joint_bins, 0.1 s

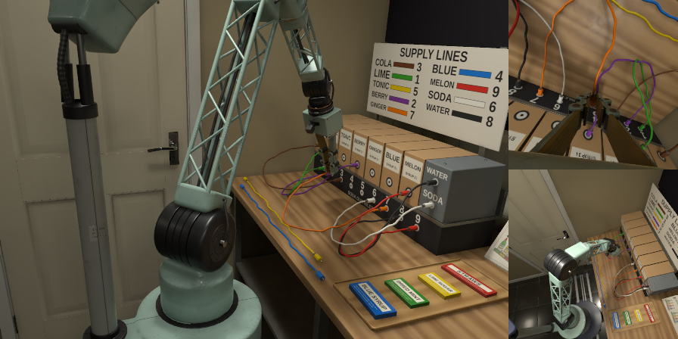R joints 50 23 112 -15 28 36, 490 -610 166, 11 -32 -94, 96 28 2, 15. Torso joints 24. Base. Camera -791 156 638, 89 -32 -32, -33 -94 2

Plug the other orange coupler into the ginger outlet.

131 128 126 123 132 141 0 128 128 128 128
